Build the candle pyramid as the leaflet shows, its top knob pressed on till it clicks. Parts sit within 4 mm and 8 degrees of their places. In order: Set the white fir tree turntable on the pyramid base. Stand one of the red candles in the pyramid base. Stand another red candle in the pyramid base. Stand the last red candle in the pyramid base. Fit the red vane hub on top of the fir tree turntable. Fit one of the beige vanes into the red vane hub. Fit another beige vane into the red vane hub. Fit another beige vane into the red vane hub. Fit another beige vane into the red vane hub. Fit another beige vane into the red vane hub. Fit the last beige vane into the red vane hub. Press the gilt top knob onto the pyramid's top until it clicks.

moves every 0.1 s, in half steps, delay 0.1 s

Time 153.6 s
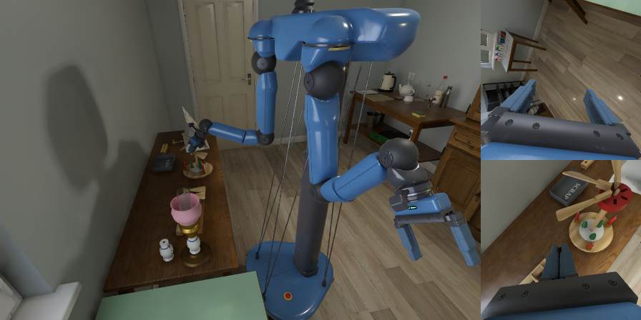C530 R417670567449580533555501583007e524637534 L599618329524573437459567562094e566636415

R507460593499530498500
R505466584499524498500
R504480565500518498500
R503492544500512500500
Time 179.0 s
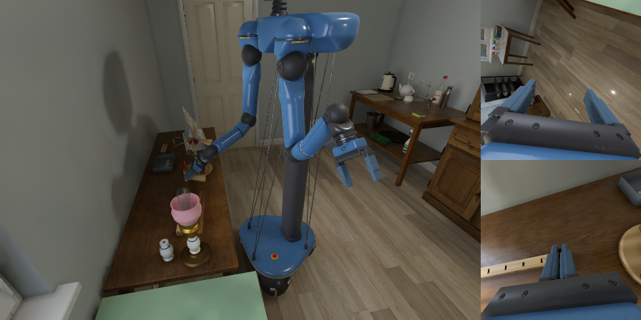C530 R409699540429570497497501600007e506637596 L588618398525573437459567562094e555636483

R524402545500516498500
R527404546500516498500
R531404547501516496500
R533406550501514496500
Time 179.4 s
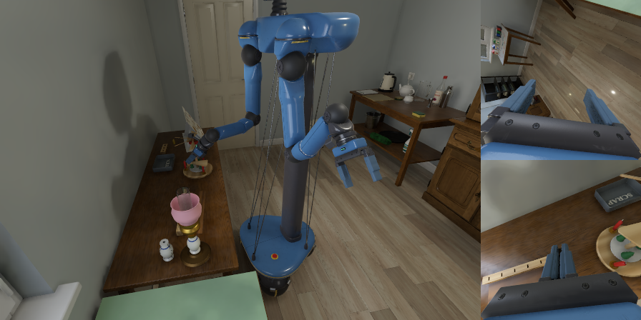C530 R414678549430571504508502600007e512637603 L588618398525573437459567562094e555636483

R529410547503512497500
R525414541503512497500
R519432532500510498500
R511456521500508498500
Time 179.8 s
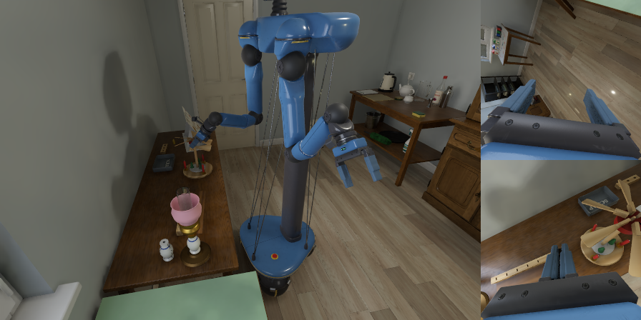C530 R421658559433573511517501599007e516637606 L588618398525573437459567562094e555636483

R503478511
R499492504
hold
hold
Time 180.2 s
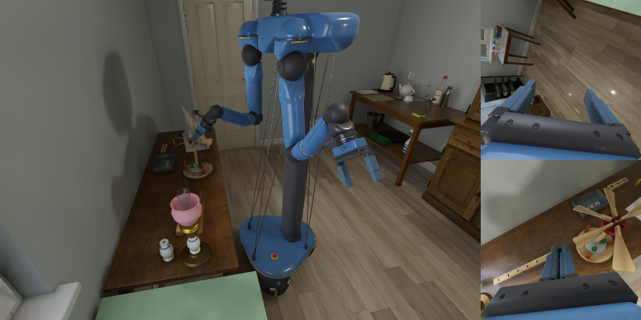C530 R422652562434574513520500598007e515637605 L588618398525573437459567562094e555636483

hold
B499496504
B498488510
B496480518
B494472525
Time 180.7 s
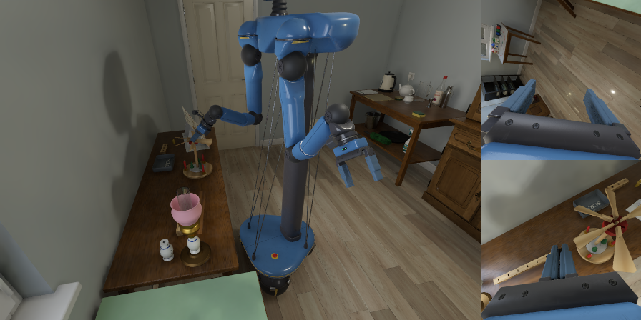C530 R422652561434574513519500598007e514637607 L590619399525574437458567562094e555635485

B493465531
B492459536
B491455541
B491451544
